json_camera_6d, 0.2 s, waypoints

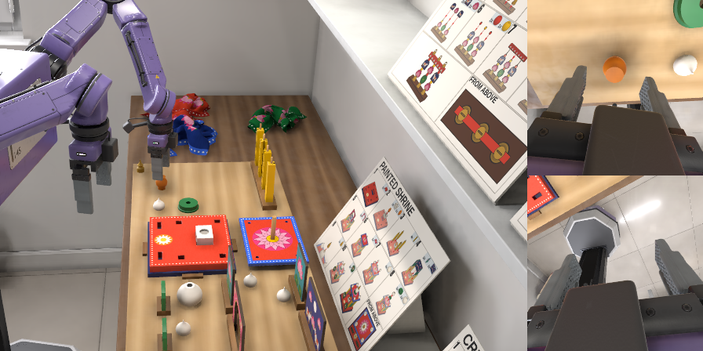R -321 32 1261, -6 87 50, -12 49 -87, 94. L -291 -18 1886, -6 86 50, -11 49 -86, 68. Base. Camera 1012, 6 -87 -50
{"right": {"position": [-0.321, 0.032, 1.261], "rotation": [0.991, 0.110, -0.074, -0.118, 0.487, -0.865], "gripper": 0.094}, "left": {"position": [-0.291, -0.018, 1.886], "rotation": [0.992, 0.107, -0.068, -0.112, 0.491, -0.864], "gripper": 0.068}, "base": [0.000, 0.000, 0.000]}

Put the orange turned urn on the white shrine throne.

{"right": {"position": [-0.321, 0.032, 1.261], "rotation": [0.991, 0.110, -0.074, -0.118, 0.487, -0.865], "gripper": 0.094}, "left": {"position": [-0.292, -0.006, 1.894], "rotation": [0.992, 0.109, -0.067, -0.112, 0.483, -0.868], "gripper": 0.052}, "base": [0.000, 0.000, 0.000]}
